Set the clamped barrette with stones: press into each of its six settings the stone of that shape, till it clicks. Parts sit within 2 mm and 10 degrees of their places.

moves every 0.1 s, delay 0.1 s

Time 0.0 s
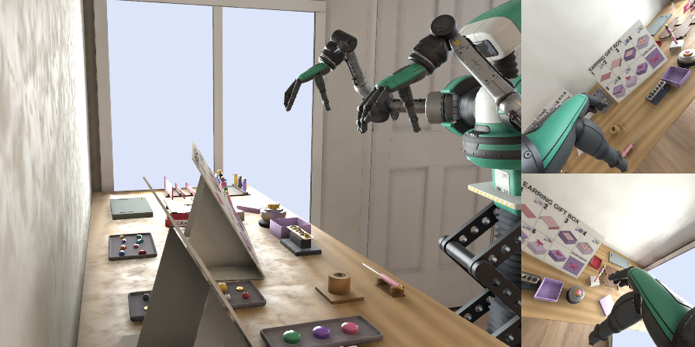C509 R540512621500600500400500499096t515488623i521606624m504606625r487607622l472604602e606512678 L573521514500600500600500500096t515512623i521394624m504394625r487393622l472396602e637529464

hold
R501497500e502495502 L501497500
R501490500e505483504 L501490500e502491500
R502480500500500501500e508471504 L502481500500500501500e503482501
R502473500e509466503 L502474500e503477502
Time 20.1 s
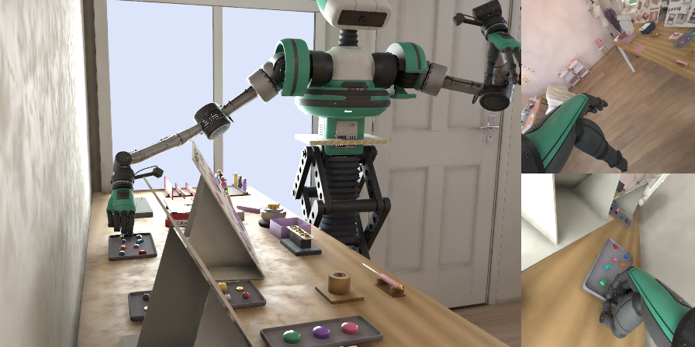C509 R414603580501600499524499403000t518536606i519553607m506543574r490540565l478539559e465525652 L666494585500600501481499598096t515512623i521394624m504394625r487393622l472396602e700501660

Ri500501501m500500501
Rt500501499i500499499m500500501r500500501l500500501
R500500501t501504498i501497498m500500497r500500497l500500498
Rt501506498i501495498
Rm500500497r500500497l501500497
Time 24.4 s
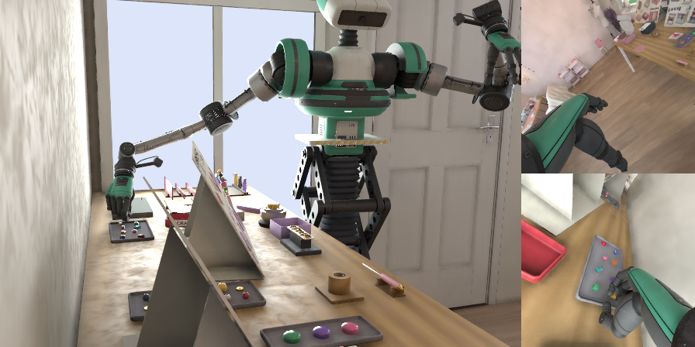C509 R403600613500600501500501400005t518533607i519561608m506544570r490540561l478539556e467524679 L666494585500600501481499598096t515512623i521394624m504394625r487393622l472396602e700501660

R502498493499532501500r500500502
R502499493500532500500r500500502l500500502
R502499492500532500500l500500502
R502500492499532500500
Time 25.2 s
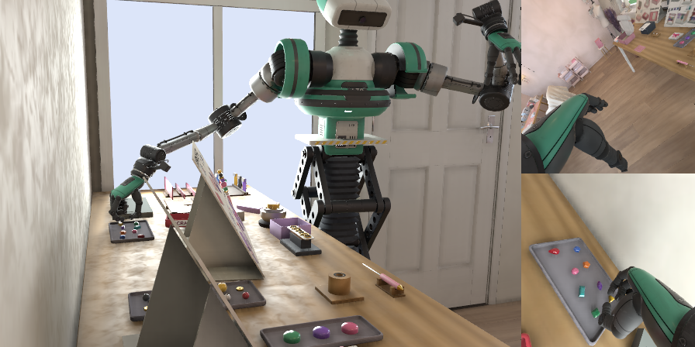C509 R405599607501600500422500437007t518531606i518563608m506544574r490540566l479539559e475529688 L666494585500600501480499598096t515512623i521394624m504394625r487393622l472396602e700501660

R501500493501533500500e514522475
R502501493500533500500e511520472
R502500493500532500500
R502500494501530500500
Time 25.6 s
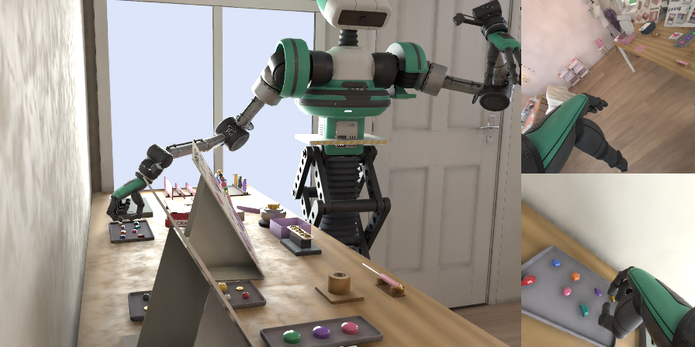C509 R405598605500600499402500478007t518531606i518563608m506544574r490540566l479539559e481538679 L666494585500600501481499598096t515512623i521394624m504394625r487393622l472396602e700500660

R501501495501526500500
R501501496501519500500
R501500498501512499500
R501500499501507499500
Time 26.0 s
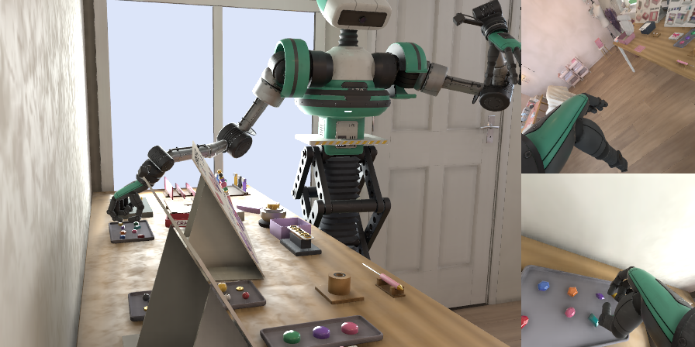C509 R406599602499600499401499514007t518531606i518563608m506544574r490540566l479539559e483542668 L666494585500600501480499598096t515512623i521394624m504394625r487393622l472396602e700501660

hold
R500500500500502500500
hold
hold
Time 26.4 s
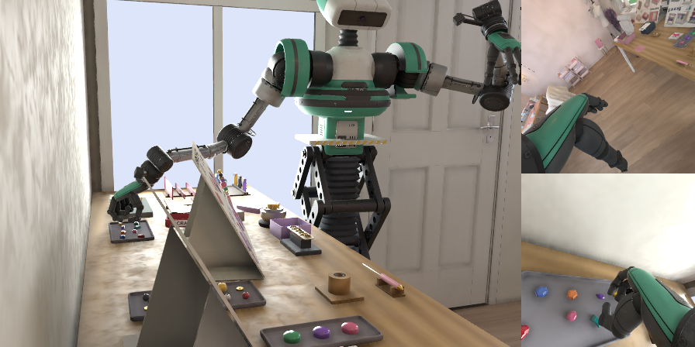C509 R406599602500600500402500520007t518531606i518563608m506544574r490540566l479539559e483543665 L666494585500600501481499598096t515512623i521394624m504394625r487393622l472396602e700501660

hold
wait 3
R497502498
R495504495499501500500
R494505495
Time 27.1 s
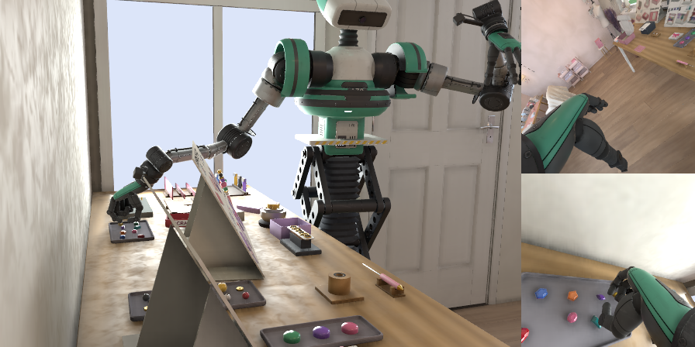C509 R405599601500600500402500521007t518531606i518563608m506544574r490540566l479539559e483543665 L666494585500600501481499598096t515512623i521394624m504394625r487393622l472396602e700501660

R496506497
R498506498
R499506499
R500504500
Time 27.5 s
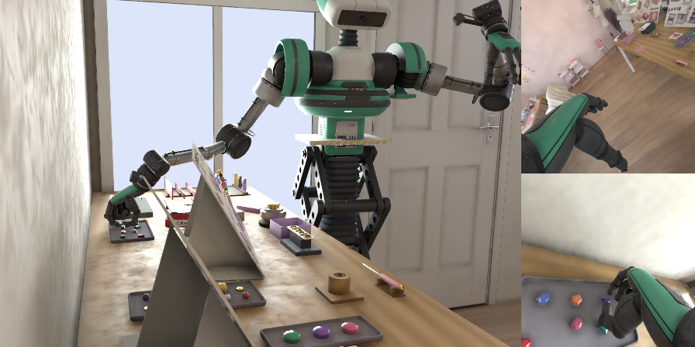C509 R404602600500600499402500522007t518531606i518563608m506544574r490540566l479539559e482542662 L666494585500600501481499598096t515512623i521394624m504394625r487393622l472396602e700501660

R500503500
hold
hold
hold
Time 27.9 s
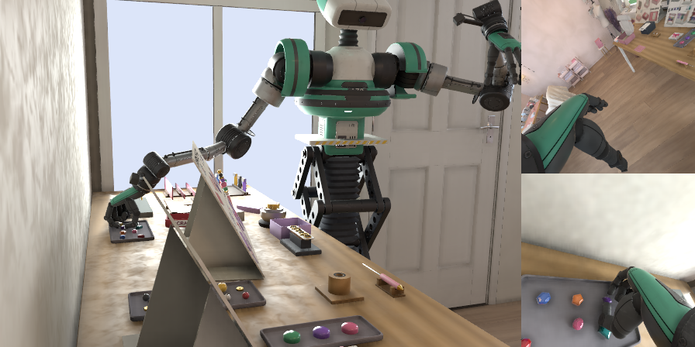C509 R404603600500600499402500522007t518531606i518563608m506544574r490540566l479539559e482542662 L666494585500600501481499598096t515512623i521394624m504394625r487393622l472396602e700501660

Rt500505500i501495500
hold
Ri500495500
Ri500495500
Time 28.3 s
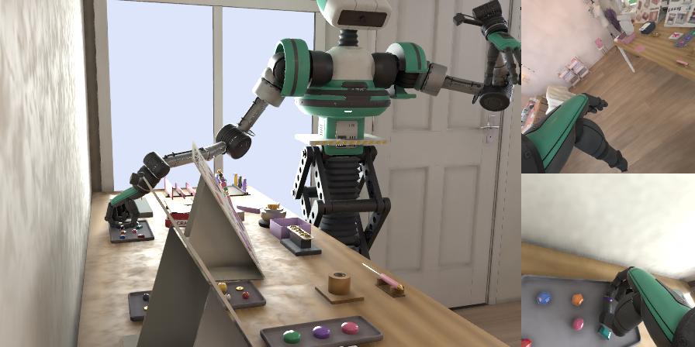C509 R404603600500600499402500522001t518535606i519559608m506544574r490540566l479539559e482542662 L666494585500600501481499598096t515512623i521394624m504394625r487393622l472396602e700501660

Rt500498499i500498499
Rt500501498i500497498m500500497r500500497l500501498
Rl501500497
Rt500504499i500497499m500500497r500500497l501500497
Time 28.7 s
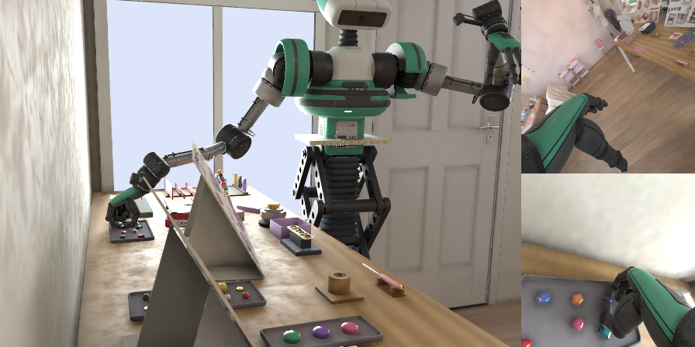C509 R404603600500600499402500522001t517535605i519556607m506544572r490540564l479539558e482542662 L666494585500600501481499598096t515512623i521394624m504394625r487393622l472396602e700501660

Rm500500497r500500497l501500498
Ri501497499m500500497r500500497l500500498
Ri501496498m500500497r500500497l500500498
Rt501504499m500500497l500501498
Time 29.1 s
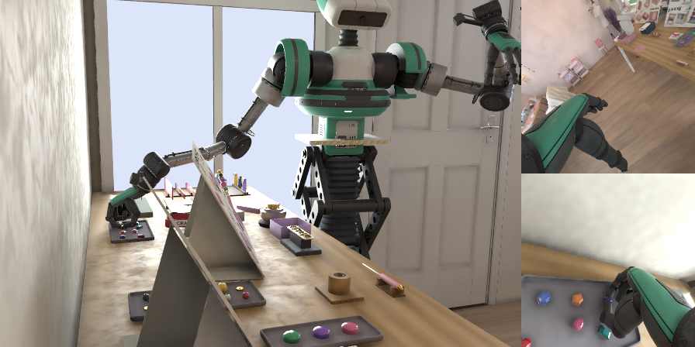C509 R404603600500600499402500522000t517535606i519556608m507544568r490540561l479539555e482542662 L666494585500600501481499598096t515512623i521394624m504394625r487393622l472396602e700501660

Rm500500497r500501498l500501498
hold
hold
Rt500502499i500498499
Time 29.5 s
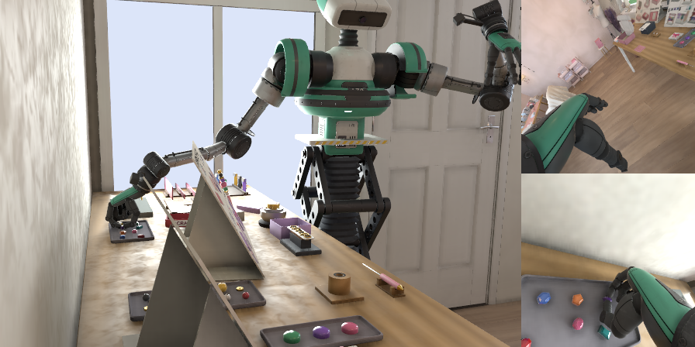C509 R404603600500600499402500522000t518536606i519556608m507544565r491541559l479540553e482542662 L666494585500600501481499598096t515512623i521394624m504394625r487393622l472396602e700501660

R500500500501500500500t499500500i500499500m500500501r500500501l500500501
Rt500499500i500501500
R500499500t500498500i500502500
Rt500497500i500503500
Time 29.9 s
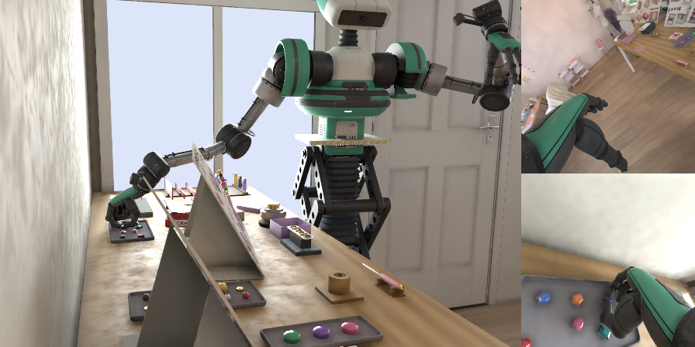C509 R404603600500600500402500522001t517535606i519557608m507544566r491541559l479540554e482542661 L666494585500600501481499598096t515512623i521394624m504394625r487393622l472396602e700501660

hold
Rt500503501i500497500m500500508r499500507l500499506
Ri500495500
Rt500504500i500495500
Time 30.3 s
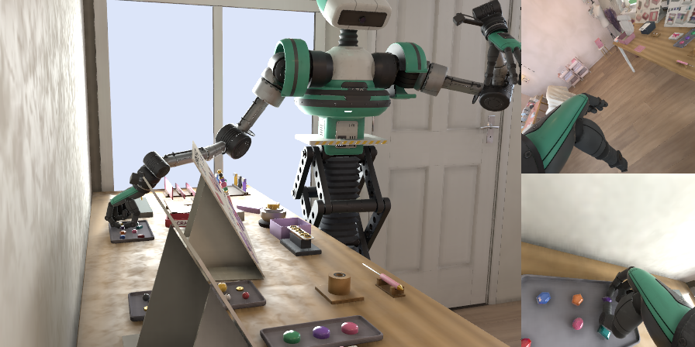C509 R404602600500600500402500522001t517534607i519557608m507543570r490540563l479539557e482542661 L666494585500600501481499598096t515512623i521394624m504394625r487393622l472396602e700501660

Rt500499499i500499499r500500501
Rt501502498i501497498m500500499r500500498l501500499
Ri501497497m500500497r500500497l501500497
Rt501504498i501496498r500500497
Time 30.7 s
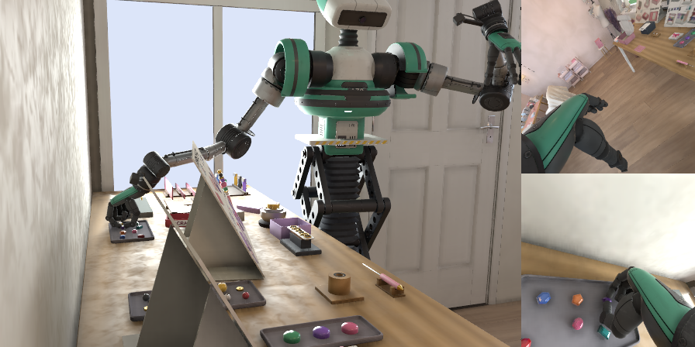C509 R404602600500600500402500522000t518535606i519556608m507544573r490540565l479539559e482542661 L666494585500600501481499598096t515512623i521394624m504394625r487393622l472396602e700501660

Rm500500497r500500497l501500497
Rm500500497r500500497
Rm500500497r500500497l500500498
Rm500500497r500500497l500500498
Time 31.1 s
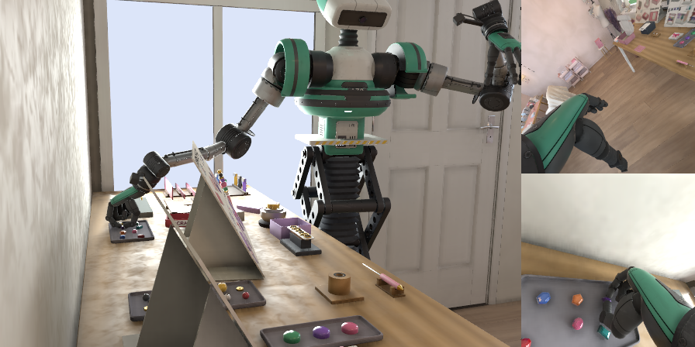C509 R404602600500600500402500522000t518535606i519555608m507544569r490540561l479539555e482542661 L666494585500600501481499598096t515512623i521394624m504394625r487393622l472396602e700501660

hold
Rm500500497r500501498l500501498
hold
hold
R499494501500499500500r500501499l500501499
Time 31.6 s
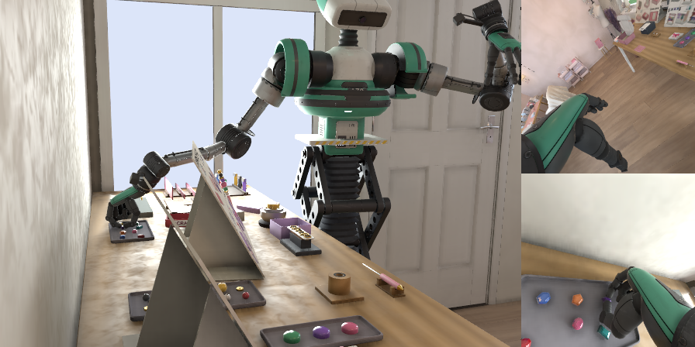C509 R404602600500600500402500522000t518535606i519555608m507544565r490541558l478540553e482542661 L666494585500600501481499598096t515512623i521394624m504394625r487393622l472396602e700501660

R498487501500498500500
R497473501500496500500
R497461501500493500500e491493514
R499447498500488500500e488489518
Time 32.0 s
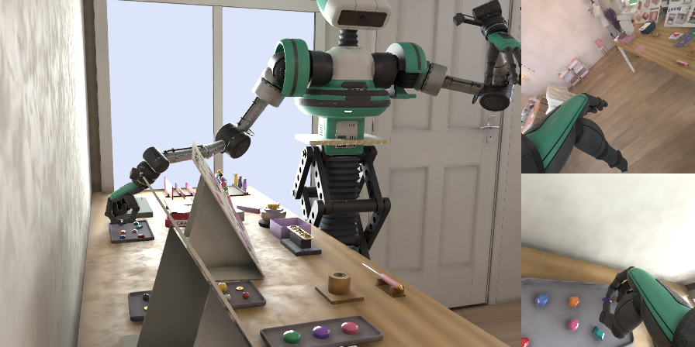C509 R403597600500600500402500519000t518535606i519555608m507544564r490542557l478541552e481542663 L666494585500600501480499598096t515512623i521394624m504394625r487393622l472396602e700501660

R501438495500483500500
R506434490500480500500
R511434488500478499500
R517437485500476499500
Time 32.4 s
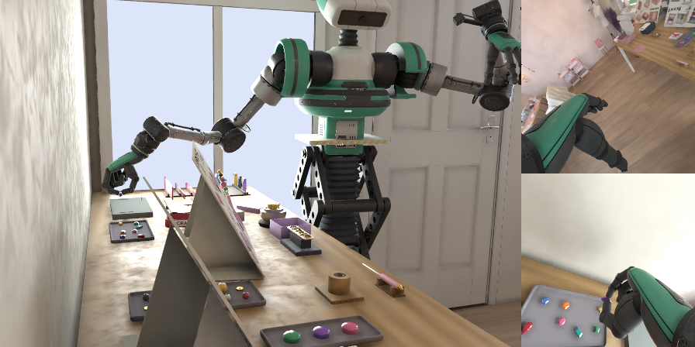C509 R404574599499600500400499498000t518535606i519555608m507544564r490542557l478541552e477537670 L666494585500600501481499598096t515512623i521394624m504394625r487393622l472396602e700500660

R523439483500475499500e486486505
R530443481501475499500
R536446479501474500500
R542452477500474500500
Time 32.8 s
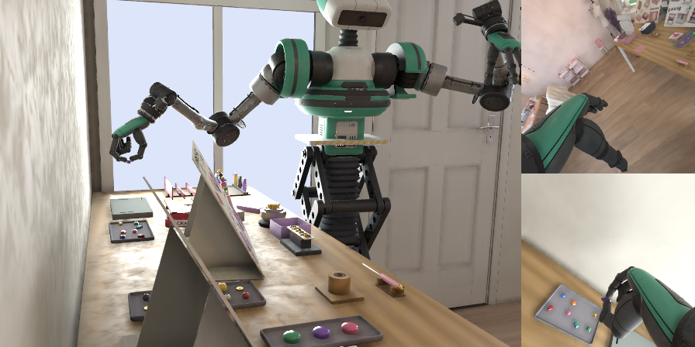C509 R413549592500600500406500465000t518535606i519555608m507544564r490542557l478541552e472532672 L666494585500600501480499598096t515512623i521394624m504394625r487393622l472396602e700501660

R546457476500474499500
R551464475500475499500
R555471475500475499500e491490488
R559479474500475499500
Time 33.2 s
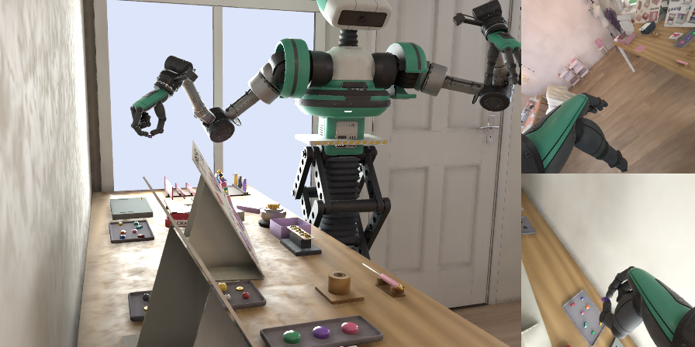C509 R431532583499600500425499434000t518535606i519555608m507544564r490542557l478541552e468529669 L666494585500600501480499598096t515512623i521394624m504394625r487393622l472396602e700501660

R560485473500475499500
R562493473500476498500
R562500473500477498500
R562508473500478499500e495493486
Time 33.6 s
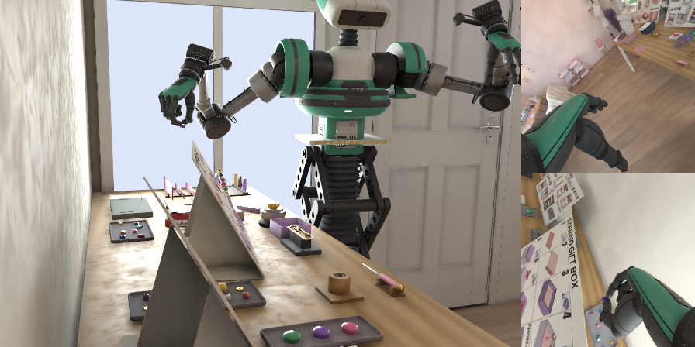C509 R455525573499600500451500413000t518535606i519555608m507544564r490542557l478541552e465526663 L666494585500600501481499598096t515512623i521394624m504394625r487393622l472396602e700500660

R560515473499479499500e495493487
R558523474499480499500
R556529475500480498500
R553535476500481499500
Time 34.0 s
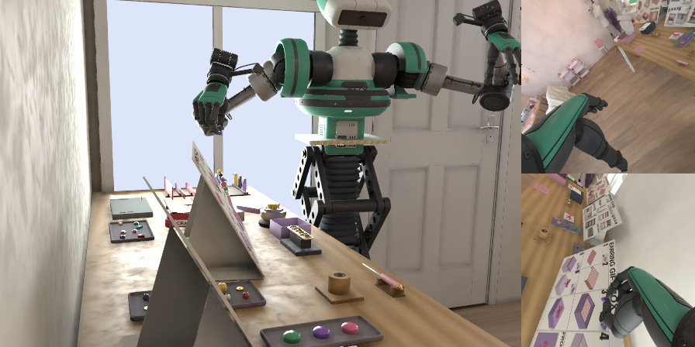C509 R479531562499600501479500402000t518535606i519555608m507544564r490542557l478541552e463523658 L666494585500600501480499598096t515512623i521394624m504394625r487393622l472396602e700501660

R549541476499483499500
R545547478499484498500
R540551480499486498500t499504499i500496498m500501500r500501500
R534556483499487499500
